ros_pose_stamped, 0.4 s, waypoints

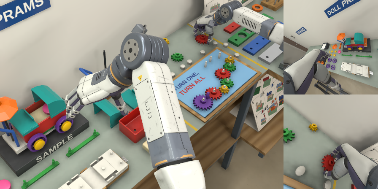R 314 -812 14, 1 0 -100, 77 -64 1, 38, tips 15 10 124, 15 81 125, 7 44 74, -10 41 66, -21 40 59. L 624 -1 420, 0 0 -100, -100 0 0, 96, tips 15 12 123, 21 -106 124, 4 -106 125, -13 -107 122, -28 -104 102. Base. Camera 484 548 1074, 5 -68 -73, -100 -9 1
right_pose: {position: {x: 0.3144, y: -0.8116, z: 0.0143}, orientation: {x: 0.906, y: 0.423, z: 0.002, w: 0.003}}
right_gripper: {position: 0.0377}
right_thumb: {thumb_x: 0.0149, thumb_y: 0.0098, thumb_z: 0.1243}
right_index: {index_x: 0.0147, index_y: 0.0813, index_z: 0.1252}
right_middle: {middle_x: 0.0067, middle_y: 0.0437, middle_z: 0.0736}
right_ring: {ring_x: -0.0101, ring_y: 0.0405, ring_z: 0.0662}
right_little: {little_x: -0.0213, little_y: 0.0396, little_z: 0.0592}
left_pose: {position: {x: 0.6244, y: -0.0011, z: 0.4200}, orientation: {x: 0.707, y: -0.707, z: 0.000, w: 0.000}}
left_gripper: {position: 0.0960}
left_thumb: {thumb_x: 0.0151, thumb_y: 0.0120, thumb_z: 0.1231}
left_index: {index_x: 0.0211, index_y: -0.1057, index_z: 0.1242}
left_middle: {middle_x: 0.0040, middle_y: -0.1062, middle_z: 0.1253}
left_ring: {ring_x: -0.0125, ring_y: -0.1069, ring_z: 0.1215}
left_little: {little_x: -0.0281, little_y: -0.1044, little_z: 0.1022}
base: {forward: 0.0000, left: 0.0000, turn_left: 0.000}

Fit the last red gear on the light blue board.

right_pose: {position: {x: 0.3137, y: -0.8119, z: 0.0176}, orientation: {x: 0.906, y: 0.423, z: 0.001, w: 0.002}}
right_gripper: {position: 0.0199}
right_thumb: {thumb_x: 0.0158, thumb_y: 0.0224, thumb_z: 0.1238}
right_index: {index_x: 0.0156, index_y: 0.0702, index_z: 0.1243}
right_middle: {middle_x: 0.0067, middle_y: 0.0437, middle_z: 0.0706}
right_ring: {ring_x: -0.0101, ring_y: 0.0405, ring_z: 0.0632}
right_little: {little_x: -0.0213, little_y: 0.0396, little_z: 0.0562}
left_pose: {position: {x: 0.6248, y: -0.0020, z: 0.4197}, orientation: {x: 0.707, y: -0.707, z: 0.000, w: 0.000}}
base: {forward: 0.0001, left: 0.0000, turn_left: 0.000}
